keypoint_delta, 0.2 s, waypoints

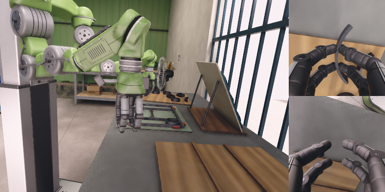R -35 188 477, 0 100 0, -31 0 95, 17, tips 18 -16 147, 18 17 147, -18 16 146, -18 -16 146. L 39 249 1289, 0 100 0, -100 0 1, 0, tips 18 8 146, 18 -6 145, -18 -6 146, -18 9 146. Base. Camera 314, 1 21 98, 100 -7 0

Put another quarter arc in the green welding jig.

R500500500499500504501500495t500500500i500500500m500500500r500500500 L493500441501499497500499502t500468477i500543464m500542464r500454462 B500500500
